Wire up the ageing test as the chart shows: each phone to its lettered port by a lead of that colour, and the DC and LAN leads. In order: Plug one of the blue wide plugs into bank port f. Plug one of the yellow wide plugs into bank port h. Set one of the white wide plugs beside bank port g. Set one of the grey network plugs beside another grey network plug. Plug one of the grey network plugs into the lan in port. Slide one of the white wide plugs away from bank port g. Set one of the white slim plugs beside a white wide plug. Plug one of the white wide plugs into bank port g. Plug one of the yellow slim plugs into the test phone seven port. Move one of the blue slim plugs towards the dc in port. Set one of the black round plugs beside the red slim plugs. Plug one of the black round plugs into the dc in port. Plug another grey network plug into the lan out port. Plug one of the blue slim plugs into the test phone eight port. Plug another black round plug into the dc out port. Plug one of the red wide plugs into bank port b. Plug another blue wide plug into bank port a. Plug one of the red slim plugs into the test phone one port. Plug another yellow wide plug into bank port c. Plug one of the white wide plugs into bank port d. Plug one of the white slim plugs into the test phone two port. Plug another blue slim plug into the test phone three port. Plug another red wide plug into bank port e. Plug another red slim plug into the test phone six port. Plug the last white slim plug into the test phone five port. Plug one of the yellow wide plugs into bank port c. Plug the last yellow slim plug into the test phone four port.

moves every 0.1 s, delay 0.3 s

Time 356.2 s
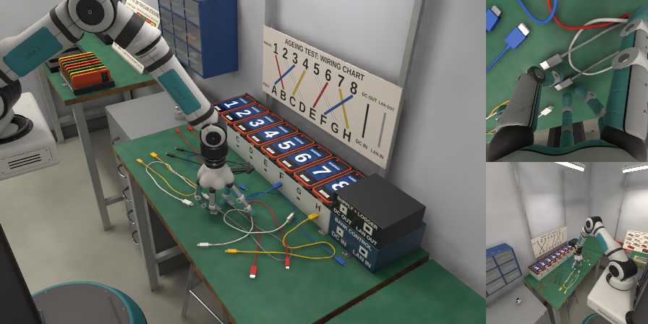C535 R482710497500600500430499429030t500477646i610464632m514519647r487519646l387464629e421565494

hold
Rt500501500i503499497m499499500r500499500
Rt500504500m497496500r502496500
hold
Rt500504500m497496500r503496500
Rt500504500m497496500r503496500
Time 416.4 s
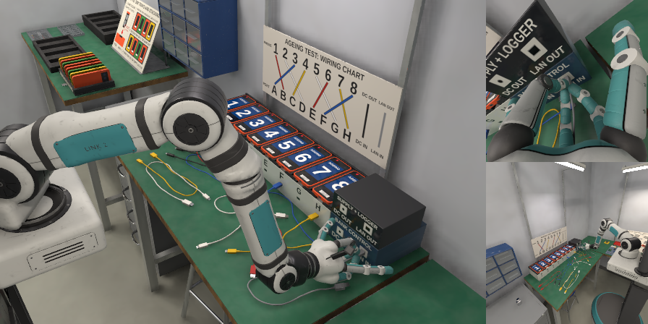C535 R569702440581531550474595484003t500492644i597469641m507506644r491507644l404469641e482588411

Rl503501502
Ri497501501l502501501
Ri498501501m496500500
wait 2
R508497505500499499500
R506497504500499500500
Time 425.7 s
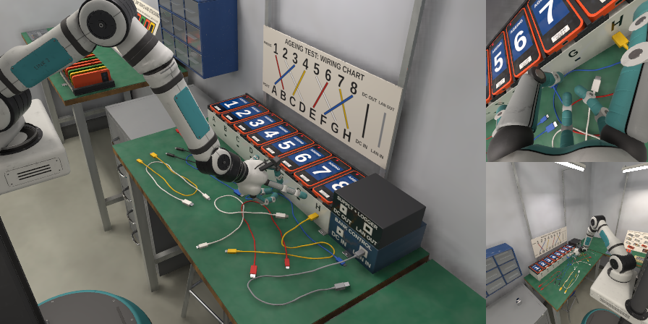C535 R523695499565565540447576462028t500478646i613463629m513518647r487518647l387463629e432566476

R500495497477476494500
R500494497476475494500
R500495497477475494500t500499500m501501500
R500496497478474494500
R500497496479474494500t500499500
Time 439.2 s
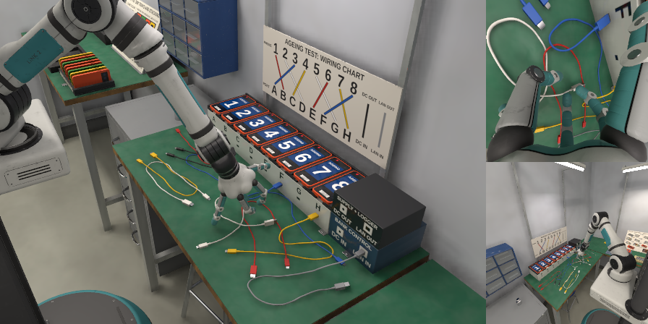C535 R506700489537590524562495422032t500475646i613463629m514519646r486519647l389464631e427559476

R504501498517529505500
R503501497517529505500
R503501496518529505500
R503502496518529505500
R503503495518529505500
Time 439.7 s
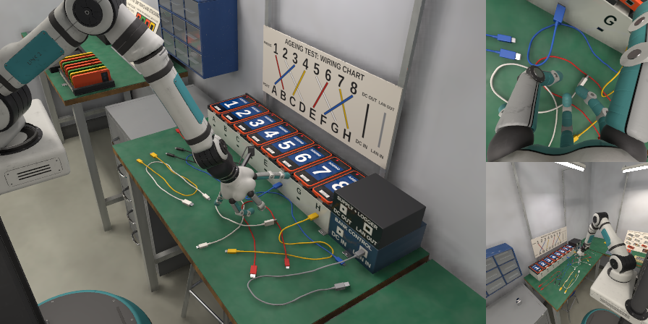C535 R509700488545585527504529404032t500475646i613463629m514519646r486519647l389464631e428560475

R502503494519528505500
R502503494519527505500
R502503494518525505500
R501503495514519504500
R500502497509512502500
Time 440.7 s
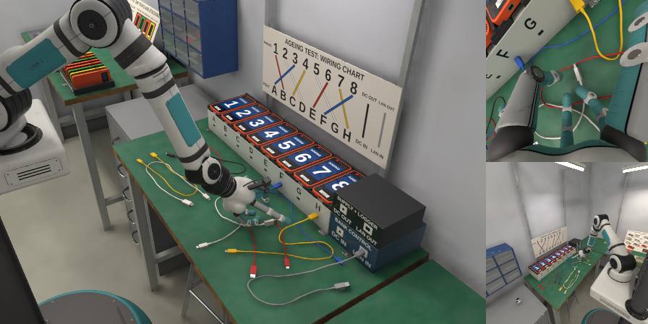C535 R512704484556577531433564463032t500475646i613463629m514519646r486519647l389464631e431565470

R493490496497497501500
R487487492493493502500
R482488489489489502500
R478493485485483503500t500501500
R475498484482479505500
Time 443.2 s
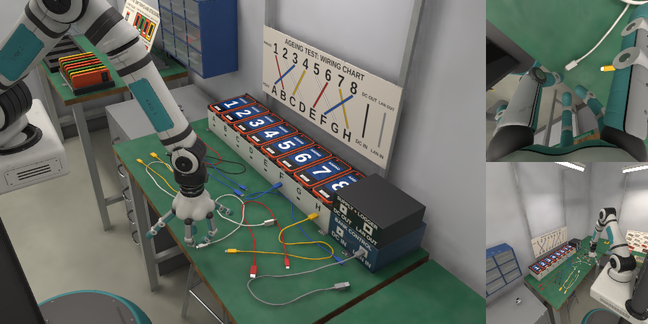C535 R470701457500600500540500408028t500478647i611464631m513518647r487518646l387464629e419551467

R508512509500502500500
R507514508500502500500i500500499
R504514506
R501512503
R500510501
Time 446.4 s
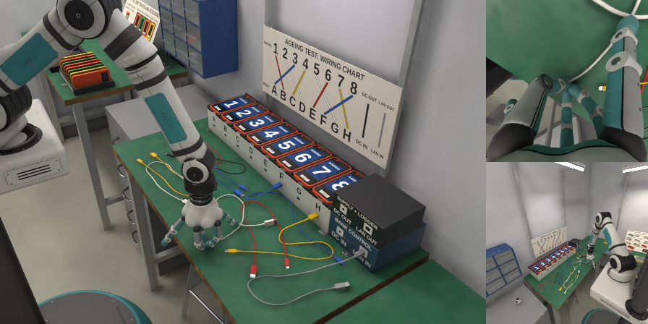C535 R475711461500600500537500407002t500492644i601467639m506507644r494508645l400467640e426559469

R505453514t500508495i502500499m494494495r506493495l506502503
R505451516t500510494i501500499m493493494r507492494l505502503
R506450517t500511492m492492493r507491492l504502503
R507450518501498500500t500513491m491490492r508489491l503501502
R508450518501497500500i497501502
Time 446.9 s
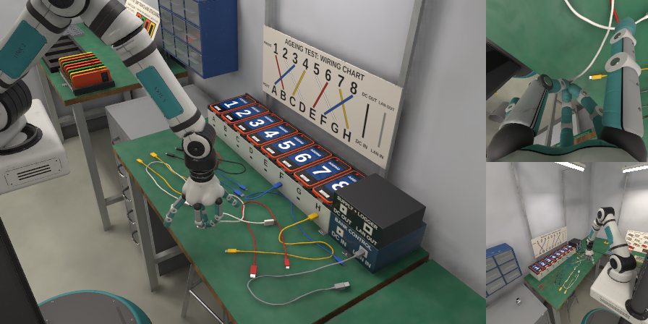C535 R476694465500600500537500407002t500492644i600468640m506507645r494508645l405469642e417549472

R507451519500496501500i495501503l502500501
R507451519500496500500
R507451519500497500500
R506450518500497500500i498501501
R504450517500497501500
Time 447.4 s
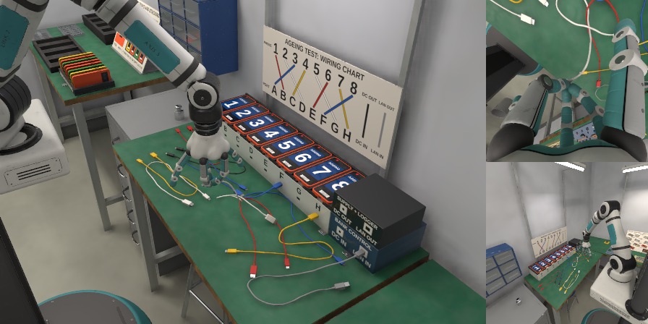C535 R480667475500600500541500409002t500492644i598468641m506507645r494508645l410471645e403538478

R503450515501498500500
R502451515501498499500i498501501
R500451514500498499500
R499453514500498498500t500511492i498501501m493492493r507491493
R500456513501498497500t500512491i498501501m492491492r508490492
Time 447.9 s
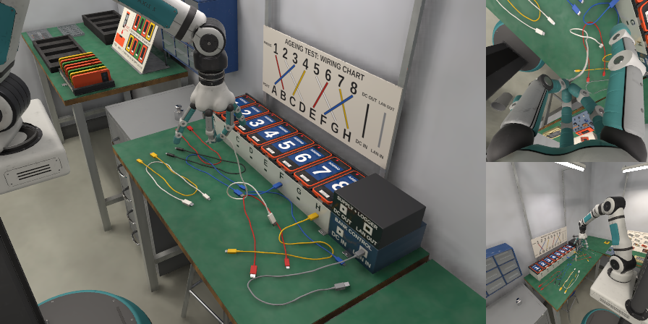C535 R484640485500600500546500411002t500492644i594470643m506507645r494508645l411471645e392533481

R500466509t500511492i498501501m493492493r507491493
R499477506501499499500t500508495i498500501m494494495r505493495
R499489502
hold
hold
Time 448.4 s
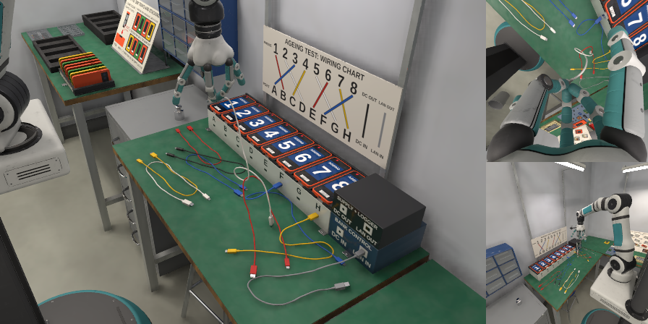C535 R484617492504600500549498413002t500492644i591471644m507507645r494508645l411471645e383530482

hold
hold
hold
hold
hold
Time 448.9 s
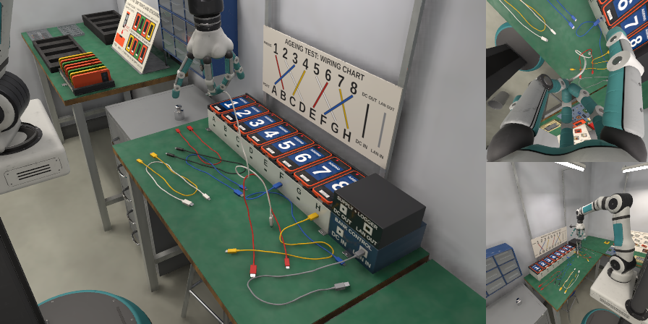C535 R484614493505600501549498413002t500492644i590470645m507507645r494508645l411471645e382529482

hold
R499495499500500499500
R499490499500499498500
R499484500500499497500
R499479500501499496500
R499475501501499495500
R498474500501499495500
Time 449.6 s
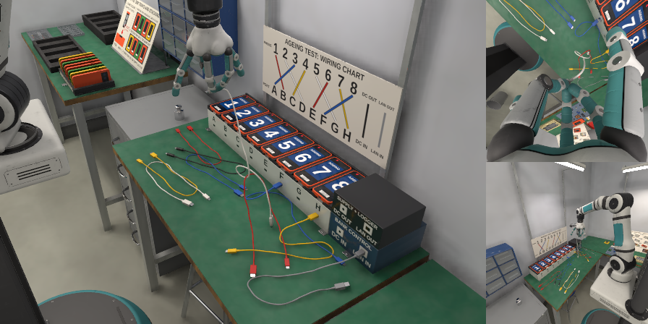C535 R484612493507600501550498413002t500492644i590470645m507507645r494508645l411471645e381529482

R498474501501499496500
R499474500501499496500
R500475501500499496500
R499477500500499496500
R499482500501500497500
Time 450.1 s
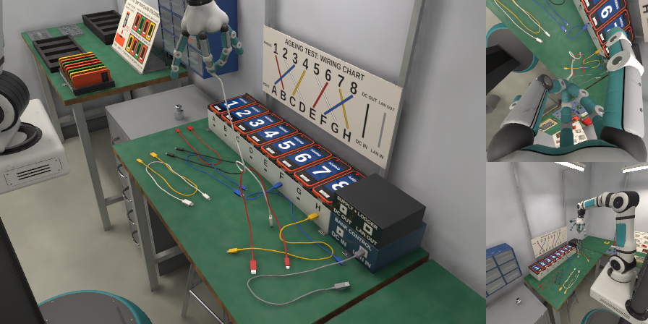C535 R484600494514599503551495414001t500493644i590470645m505505643r493508645l411471645e375528481

R499488500501500498500
R499494499
hold
hold
hold
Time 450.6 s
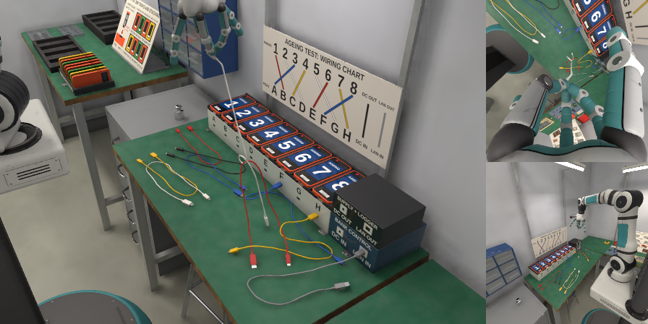C535 R484590495520598504552492415000t500493644i590470645m505504643r493508645l411471645e371527481

hold
hold
hold
hold
hold
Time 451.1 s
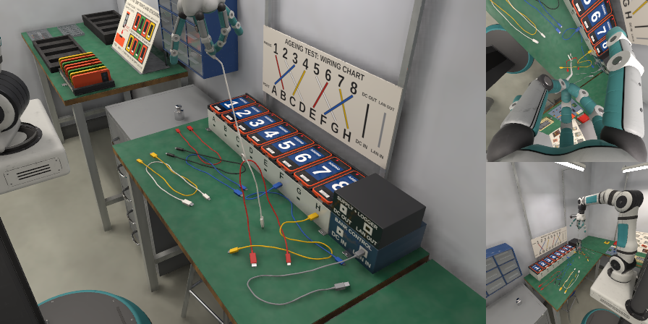C535 R484589495520598504552492415000t500493644i590470645m505504643r493508645l411471645e371527481

hold
hold
hold
hold
R496501498500499500500
R492503496499498500500
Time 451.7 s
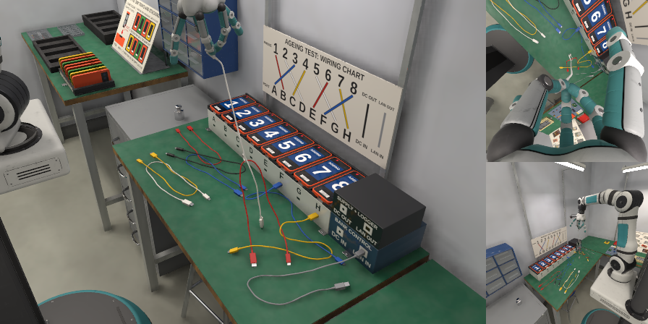C535 R484589495520598504552492415000t500493644i590470645m505504643r493508645l411471645e371527481

R487506492499498501500
R482509489499497502500
R479510488499496503500
R478511488499496503500
R478514489498496503500
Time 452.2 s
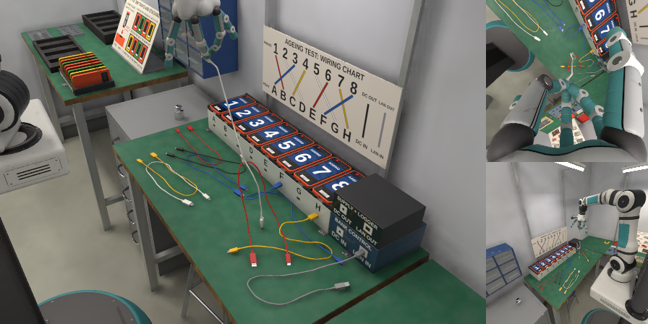C535 R481591493519598503554492416000t500493644i590470645m505504643r493508645l411471645e368527480

R479517490498496504500
R479519491499496505500
R479522493499497506500
R479522494499497506500
R479522494499497506500t500508495m495496496r507492494
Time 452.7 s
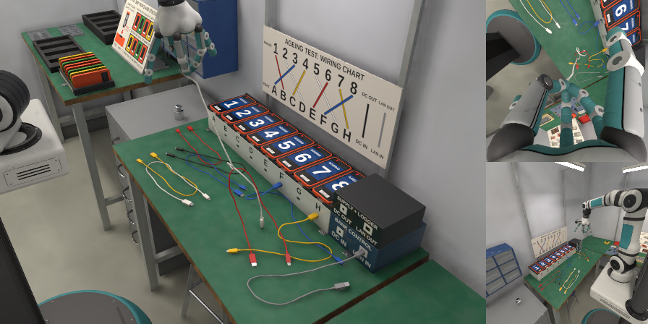C535 R469600487513599502561493421000t500493644i590470645m505504643r493508645l411471645e360526479

R479523493499497506500t500509494
R479523494499497505500m494495495r508492493
R479524496t500509494r508491493
R480524498500499502500
R480525500t500510493
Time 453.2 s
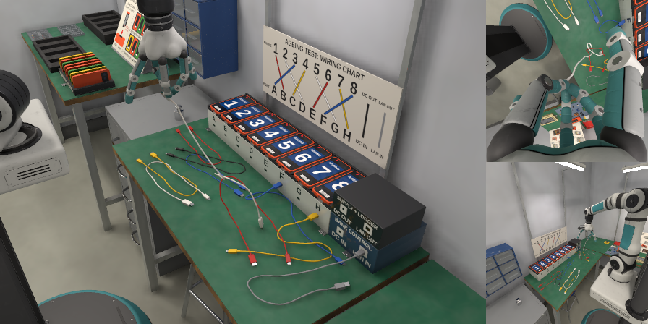C535 R457612484502600500566499425000t500493643i590470645m505504643r493508645l411471645e357526479

R481525500m494494495r508490492
R482525500
R483523500t500510493r509489491
R487517500m494494494
R492510499t500511493m493493494
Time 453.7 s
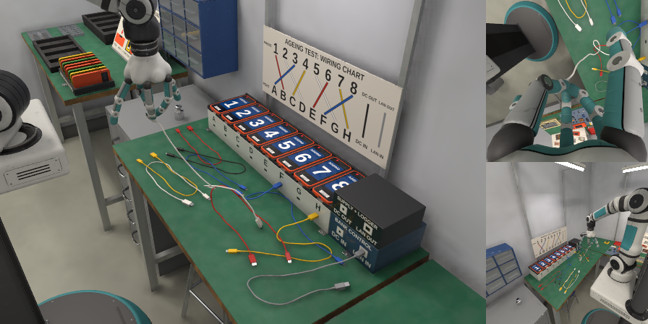C535 R446626483500600500567500426000t500494643i590470645m505504643r493508646l411471645e353526479

R496505499
Rt500511492
hold
hold
hold
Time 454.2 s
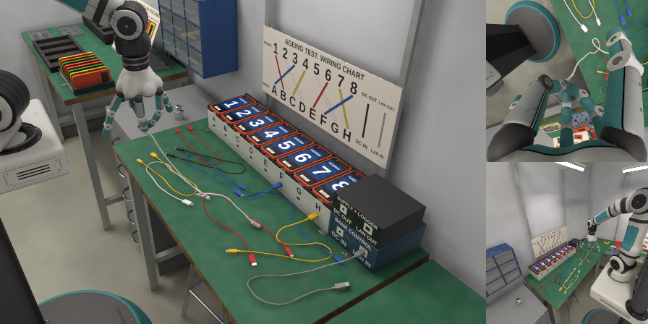C535 R441633483500600500567500426000t500494643i590470645m505504643r493508646l411471645e350526479

hold
R501499500
hold
hold
R500500499
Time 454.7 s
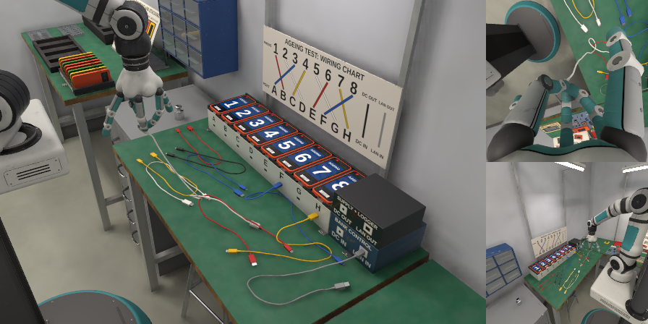C535 R441633483500600500567500426000t500494643i590470645m505504643r493508646l411471645e350526479

hold
hold
R499500495
R498501490
R497501483500498500500
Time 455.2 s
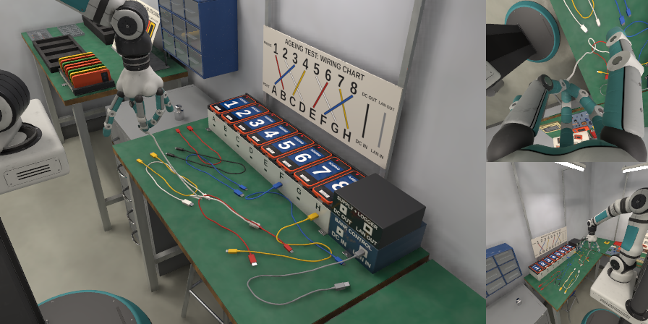C535 R442633484500600500567500426000t500494643i590470645m505504643r493508646l411471645e350526479

R495502478500497500500
R494502474500497500500
R494503473500497500500
R495503472499497500500
R495502472499498500500
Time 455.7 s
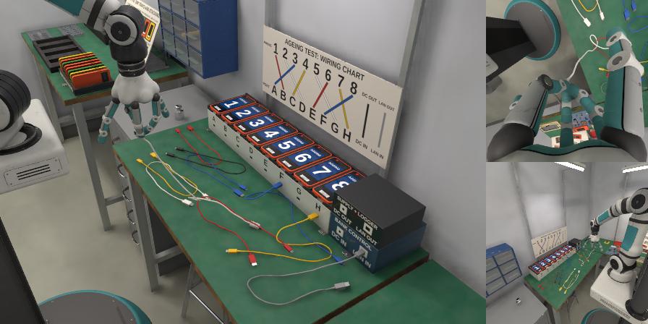C535 R440634477500600500569500427000t500494643i590470645m505504643r493508646l411471645e349526480

R493503474500498500500
R491504476
R488505479499501500500
R486505481499502500500
R486505483499502500500
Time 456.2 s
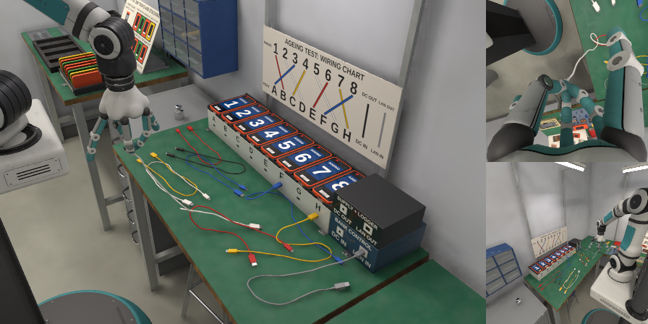C535 R437636461500600501572501431000t500494643i590470645m505504643r493508646l411471645e349526481

R487506485499502500500
R490505488500502500500
R493502492
R497501496
hold
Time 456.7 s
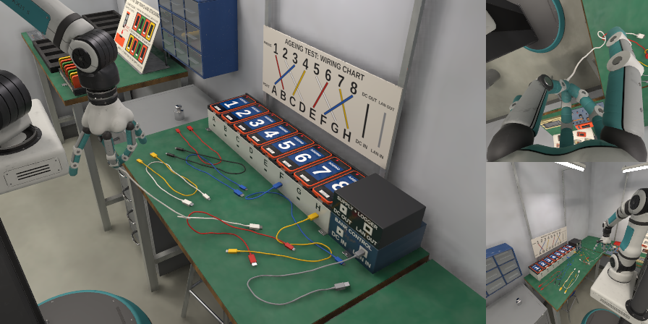C535 R430639453500600500570500429000t500494643i590470645m505504643r493508646l411471645e347527483

hold
hold
hold
hold
hold
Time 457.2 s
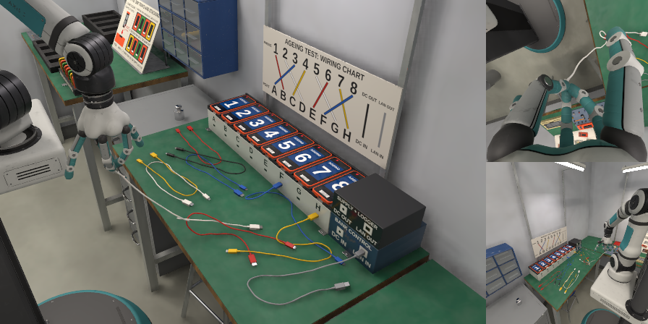C535 R428639451500600500570500428000t500494643i590470645m505504643r493508646l411471645e346527484

R502500497
R505500493
R509501488
R512502483
R515502481
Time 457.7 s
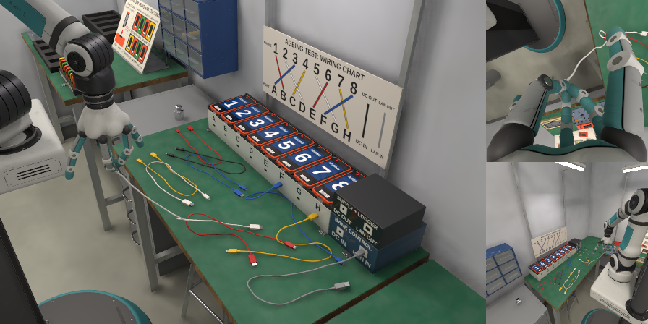C535 R429639450500600500570500428000t500494643i590470645m505504643r493508646l411471645e347527484

R515504482499501500500
R514508488499502500500
R513511494500504500500
R513515500500505500500
R513519504500506500500
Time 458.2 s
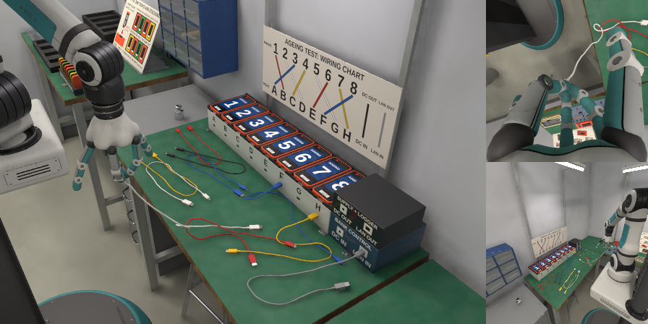C535 R436641441500600500569500427000t500494643i590470645m505504643r493508646l411471645e356526480

R511520507500508500500
R509520510500510499500
R505521516500514499500
R501522521500517500500
R499521523500519500500
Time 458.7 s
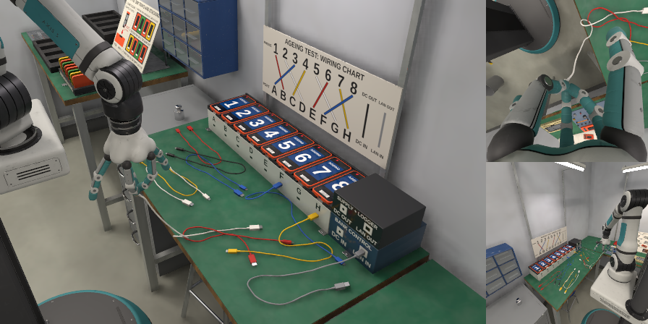C535 R442650443499600500560500420000t500494643i590470645m505504643r493508646l411471645e367527475

R498521525500520499500
R497522527500520499500
R496523530500520500500
R495523532500520500500
R494524535500520499500
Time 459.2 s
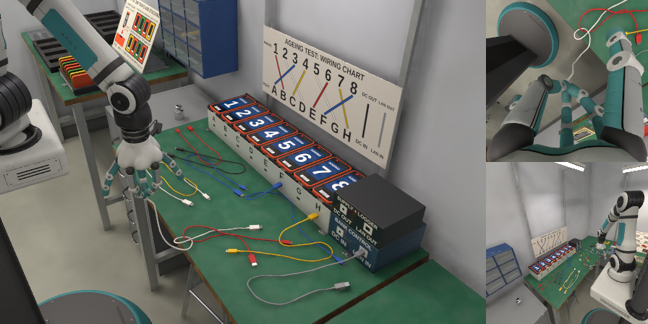C535 R443663455500600500530500404000t500494643i590470645m505504643r493508646l411471645e374527474

R494525536501521499500
R494525537501521500500
R494524537501520500500
R493524537501519499500
R493524535501517499500
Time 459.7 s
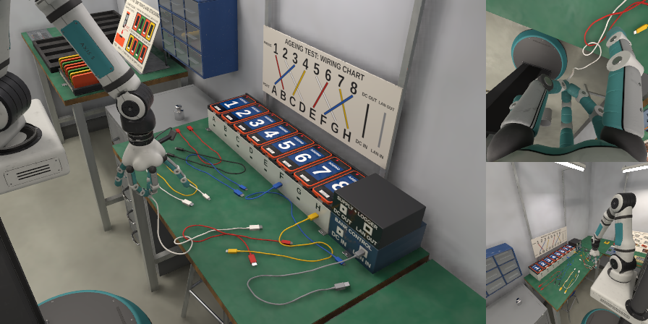C535 R440676473500600499491499400000t500494643i590470645m505504643r493508646l411471645e382529477

R493525533501515500500
R493525532501512500500
R493524531500510500500
R493524531500509500500
R493524531501509499500
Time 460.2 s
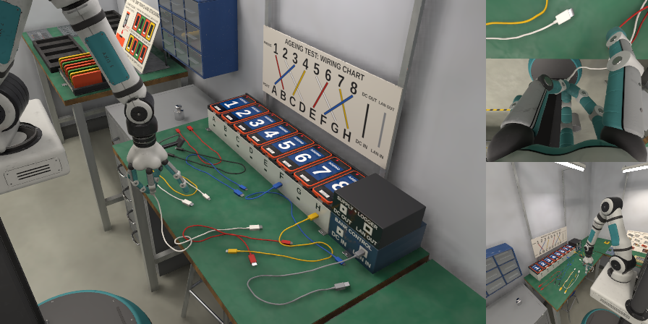C535 R437690493500600500461499408000t500494643i590470645m505504643r493508646l411471645e394534485

R493523529501509499500
R493522526501508500500
R492520523501505500500
R492517520501504500500
R492514516
